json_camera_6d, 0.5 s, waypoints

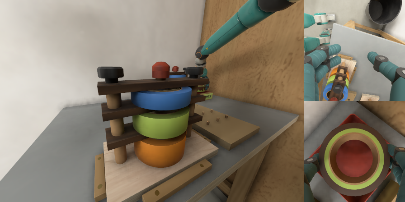R 320 -105 716, 19 67 72, 93 10 -35, 104, tips 0 -62 146, 12 58 147, -12 59 147. L -238 -96 40, 0 95 30, -66 -23 72, 44, tips 0 31 145, 12 -30 146, -12 -30 147. Base. Head -46 18. Camera 1009, 0 -95 -31
{"right": {"position": [0.320, -0.105, 0.716], "rotation": [0.305, -0.736, 0.604, 0.932, 0.101, -0.347], "gripper": 0.104, "thumb": [0.000, -0.062, 0.146], "index": [0.012, 0.058, 0.147], "middle": [-0.012, 0.059, 0.147]}, "left": {"position": [-0.238, -0.096, 0.040], "rotation": [-0.752, 0.199, -0.628, -0.659, -0.231, 0.716], "gripper": 0.044, "thumb": [0.000, 0.031, 0.145], "index": [0.012, -0.030, 0.146], "middle": [-0.012, -0.030, 0.147]}, "base": [0.000, 0.000, 0.000], "head": [-0.799, 0.315]}

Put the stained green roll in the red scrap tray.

{"right": {"position": [0.320, -0.094, 0.720], "rotation": [0.296, -0.738, 0.606, 0.935, 0.093, -0.344], "gripper": 0.089, "thumb": [0.000, -0.049, 0.148], "index": [0.012, 0.049, 0.148], "middle": [-0.012, 0.047, 0.148]}, "left": {"position": [-0.238, -0.096, 0.040], "rotation": [-0.752, 0.202, -0.627, -0.659, -0.224, 0.719], "gripper": 0.045, "thumb": [0.000, 0.030, 0.145], "index": [0.012, -0.030, 0.146], "middle": [-0.012, -0.031, 0.147]}, "base": [0.000, 0.000, 0.000], "head": [-0.787, 0.315]}
